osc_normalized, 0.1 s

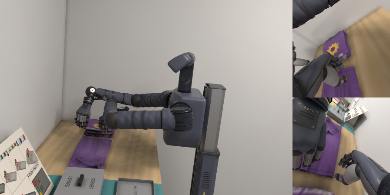R 611 -249 893, 0 0 -100, 21 98 0, 27, tips 15 26 125, 21 67 126, 4 68 125, -12 68 122, -27 70 109. L 465 -240 871, 0 0 -100, -33 94 0, 25, tips 15 -27 125, 21 -67 125, 4 -67 125, -13 -68 121, -27 -70 109. Base. Camera 228 1734 1536, 1 -98 -21, -100 -3 9

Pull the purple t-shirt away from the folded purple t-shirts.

[-0.012, 0.010, -0.058, 0.000, 0.000, 0.011, 0.45, 0.000, 0.000, 0.000, 0.000, 0.000, 0.000, 0.000, 0.000, 0.000, 0.000, 0.000, 0.000, 0.000, 0.000, 0.000, -0.007, -0.008, -0.032, -0.001, 0.000, -0.022, 0.48, 0.000, 0.000, 0.000, 0.000, 0.000, 0.000, 0.000, 0.000, 0.000, 0.000, 0.000, 0.000, 0.000, 0.000, 0.000, 0.000, 0.000, 0.000]
